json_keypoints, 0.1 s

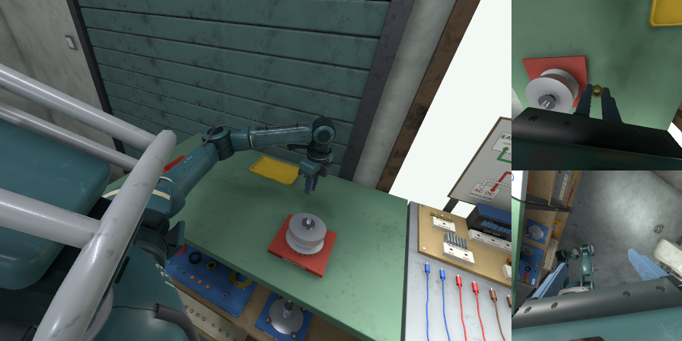R 384 -318 322, 0 0 -100, 0 -100 0, 110. L 506 408 134, 1 1 -100, 82 57 1, 18. Base. Camera 202 -155 633, 17 80 -58, 98 -18 4
{"right": {"points": [383.9, -317.4, 441.8, 384.0, -252.5, 321.7, 383.8, -382.5, 321.8]}, "left": {"points": [505.0, 407.1, 254.2, 521.8, 419.2, 134.5, 490.6, 397.3, 134.0]}, "base": [0.0, 0.0, 0.000]}

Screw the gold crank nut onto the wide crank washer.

{"right": {"points": [384.0, -317.4, 441.6, 384.2, -252.5, 321.6, 384.0, -382.5, 321.6]}, "left": {"points": [491.0, 366.2, 265.2, 499.8, 371.3, 145.2, 482.0, 362.2, 145.2]}, "base": [-0.2, -0.1, 0.000]}
